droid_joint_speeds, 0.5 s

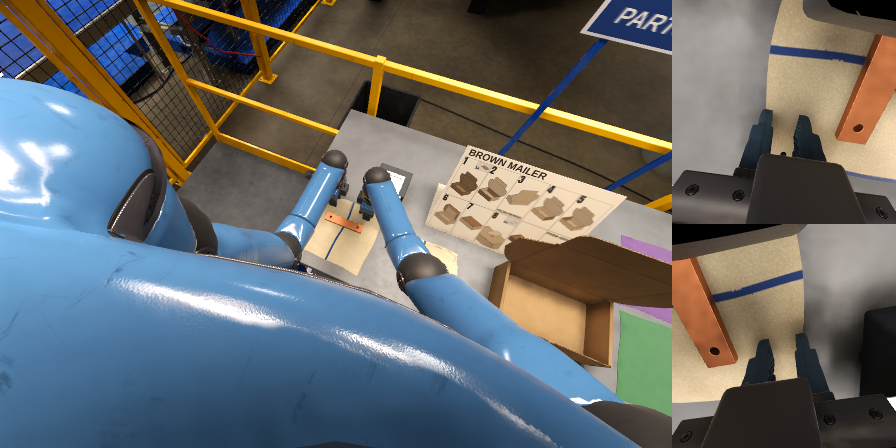R joints -36 31 47 0 -78 -55, 505 89 13, 1 0 -100, 100 0 1, 25. L joints 1 12 76 0 -88 -91, 508 223 13, 0 0 -100, -100 -1 0, 25. Torso joints 746. Base. Camera 82 24 868, 36 17 -92, 42 -91 0

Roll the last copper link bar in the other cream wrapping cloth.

[-0.01, -0.04, 0.06, 0.00, -0.02, 0.01, 0.93, 0.00, -0.04, 0.06, 0.00, 0.00, 0.00, 0.93, 0.000, 0.000, 0.000, 0.000]
